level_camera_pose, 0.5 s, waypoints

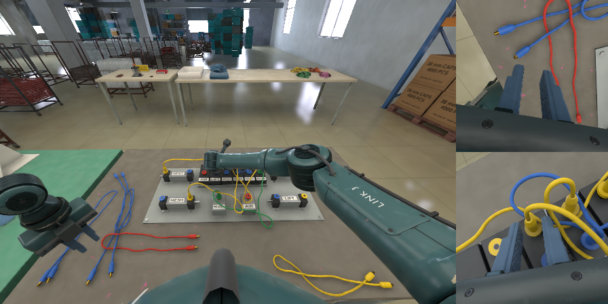R -10 503 532, 20 70 68, 96 -1 -28, 24. L -378 447 165, 6 100 -3, 48 0 88, 21. Base. Head -2 39. Camera 586, 0 63 78, 100 0 0
R497626383520570568596499472024 L405612291506600497548500588021 B500500500 E500500

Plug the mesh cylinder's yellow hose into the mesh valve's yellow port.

R502607376517581556596499473024 L438617300517599496524500597021
